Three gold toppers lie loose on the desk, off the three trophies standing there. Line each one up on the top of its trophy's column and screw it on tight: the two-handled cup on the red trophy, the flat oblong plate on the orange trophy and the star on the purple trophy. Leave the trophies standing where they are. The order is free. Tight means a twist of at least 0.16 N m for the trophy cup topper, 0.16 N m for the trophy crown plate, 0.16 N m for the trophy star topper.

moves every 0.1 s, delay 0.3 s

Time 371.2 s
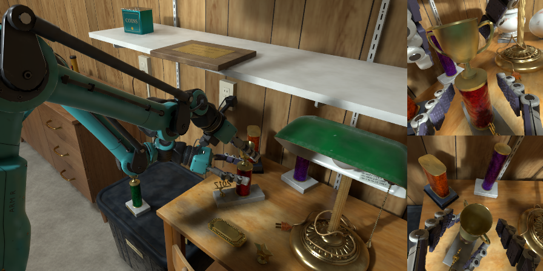C529 R531618440560572536552500414078e438526341 L531638440596526488488500401076e412551412

R497497499 L461473508500503498527
R490496494 L473471521500505496500
R480494487500502499500 L490475535499507495500
R470488474501510498500 L498490550499506495500
R464484465501520497503 L497506559
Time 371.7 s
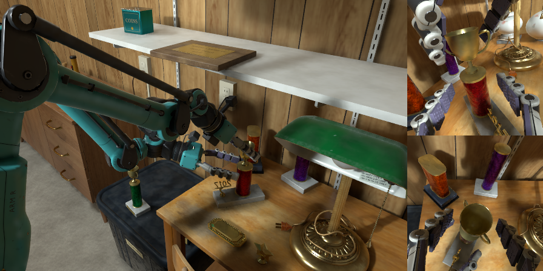C529 R530618440560572536551500414078e438526341 L522634442596525488487500401076e406546412

R466491464501535497500 L495517564500501498500
R471505468501547496500 L495521565500498499500
R474525472501555492500 L498522566500496500500
R474541472499557488500 L500521563500494500500
R473551470497557487500 L499517554500493501500
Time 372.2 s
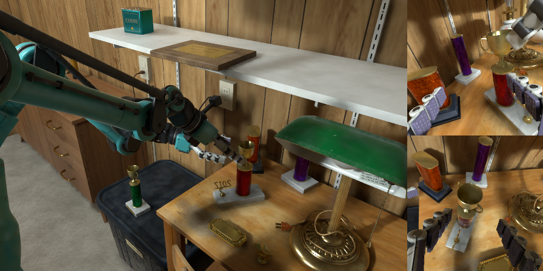C529 R519614430567570524534500406081e430523334 L518631462596520481481500402103e404551424

R473554468496555489500 L498513542501493501500
R479548471497546493500 L499507525
R486539476498534497500 L499503511501497500500
R493524485499520500500
R497512492499510501500
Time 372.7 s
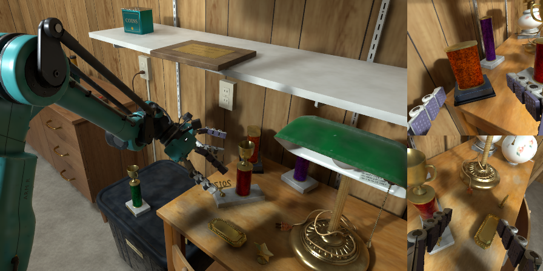C529 R508631418572560465457500410081e435534360 L518640487597521488487500401103e405564435

hold
L500498499
hold
hold
R500499499
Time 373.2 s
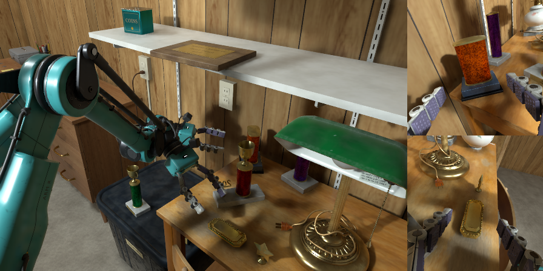C529 R505641412560557444431500427081e440544372 L517641490597521490490500401103e405565436

L500498499
R501500498 L501498499
hold
hold
L500498498
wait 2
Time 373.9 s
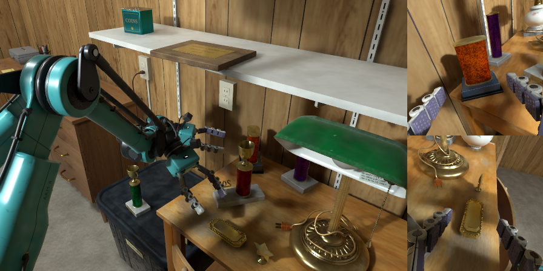C529 R505642412559557443431500428081e440544372 L518641490597521490490500401103e405565436

R504506495 L507499498
R508514491 L517501498
R514525486 L530505496
R517531483 L540507495
R517530482 L544508494
R515524484 L543508494
